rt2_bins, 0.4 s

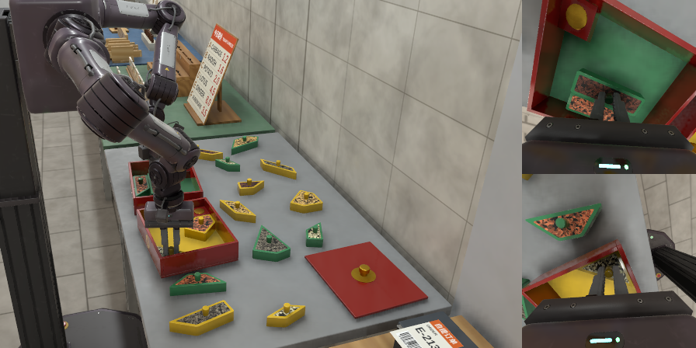R 239 -308 55, 0 0 -100, -97 25 0, 14. L 266 73 55, 0 0 -100, 28 -96 0, 14. Base. Camera 62 -1381 795, 31 84 -44, 94 -33 4

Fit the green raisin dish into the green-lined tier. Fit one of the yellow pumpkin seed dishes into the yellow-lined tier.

0 128 128 124 128 129 128 200 128 128 124 128 128 128 188 128 128 128
